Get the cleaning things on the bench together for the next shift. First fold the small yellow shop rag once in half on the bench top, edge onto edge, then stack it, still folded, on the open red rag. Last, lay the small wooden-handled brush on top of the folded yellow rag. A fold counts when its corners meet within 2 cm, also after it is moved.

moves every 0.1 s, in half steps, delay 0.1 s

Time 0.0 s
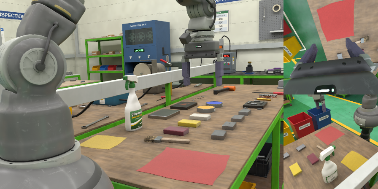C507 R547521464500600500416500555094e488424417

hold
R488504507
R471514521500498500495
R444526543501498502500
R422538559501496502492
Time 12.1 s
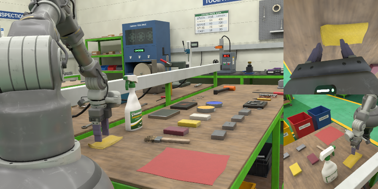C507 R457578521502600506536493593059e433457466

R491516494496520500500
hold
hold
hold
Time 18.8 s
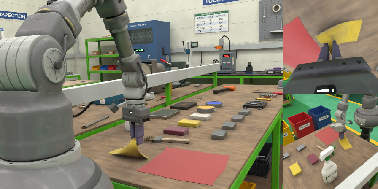C507 R497574488500600500426500568015e476442451

R590498452500476500500
R591500454500478500500
R591500454500480500500
R593500455500482500500
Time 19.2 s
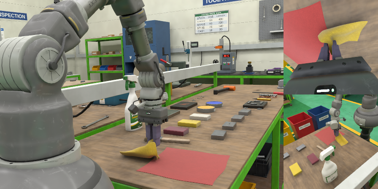C507 R511574481500600500418500557014e488443445

R593500455500484500500
R593500455499488498500
R594500457499488498500
R592500458500490500500
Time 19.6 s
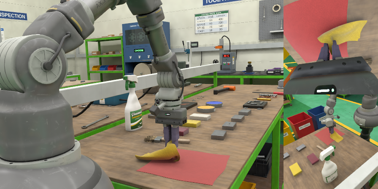C507 R526574474500600500413500549014e497445439

R587508461500492500500
R577516465500494500500
R553530476
R529536486
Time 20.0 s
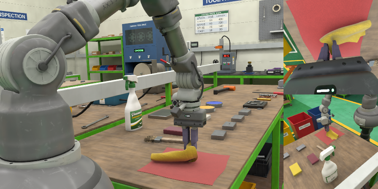C507 R540576468499600500411499545014e505449434

R511528495502498499500
R502516499
hold
R497500499500500500500
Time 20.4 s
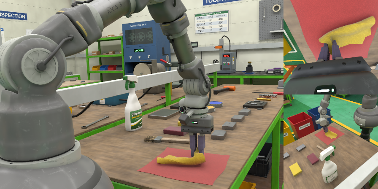C507 R543580467500600500410500544014e507452434

R498500501
hold
hold
hold
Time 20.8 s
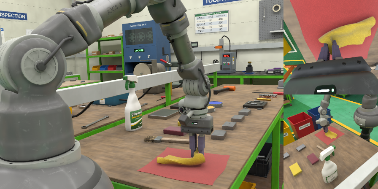C507 R542580467500600500410500544014e507452434

hold
R498496504500494500500
R494492509500486500500
R491488515500474500500
R487484520499468498500
R485482521499464498500
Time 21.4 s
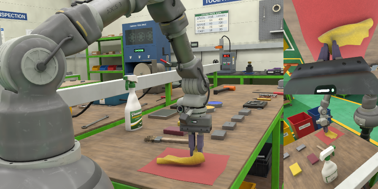C507 R541579469500600500406500534014e506451435

R482480523500466500500
R480478520500470500500
R478476518500476500500
R477474517500478500500
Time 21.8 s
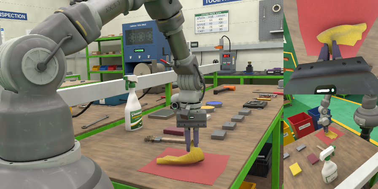C507 R538575472501600500401501517014e505449435

R476476515498480501500
R480478513498482501500
R481482512498486501500
R488488507500490500500
